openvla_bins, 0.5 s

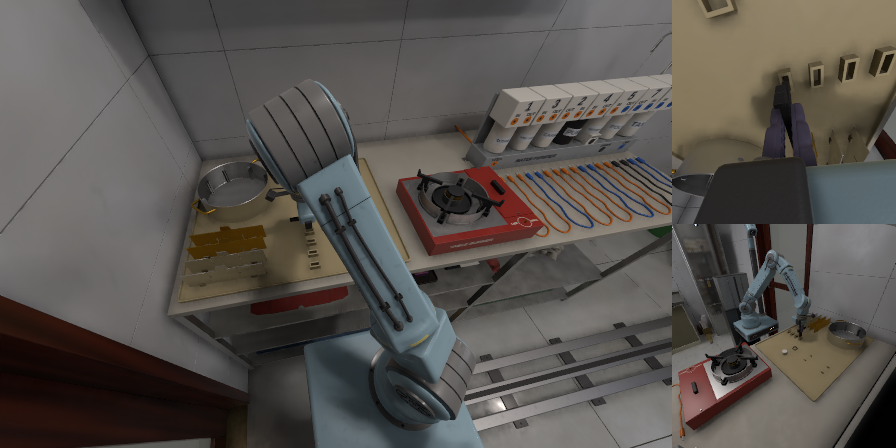R -89 -24 748, 0 64 77, 20 76 -62, 8. Base. Head -12 51. Camera 648, 0 -64 -77

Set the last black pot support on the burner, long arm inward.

162 75 80 128 111 108 0 128 128 128 128 128
